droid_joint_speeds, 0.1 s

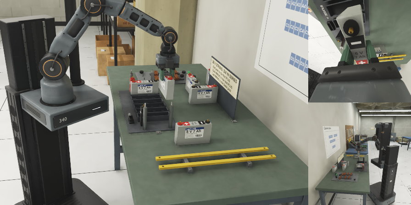R joints -51 27 91 0 62 -97, 370 379 228, 1 0 -100, 53 85 0, 34. Torso joints 579. Base. Camera 1299 -633 739, -64 64 -42, 70 72 4

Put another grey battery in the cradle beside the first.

[-0.36, -0.09, 0.31, -0.02, -0.23, -0.84, 1.00, 0.000, 0.000, 0.000, 0.00]
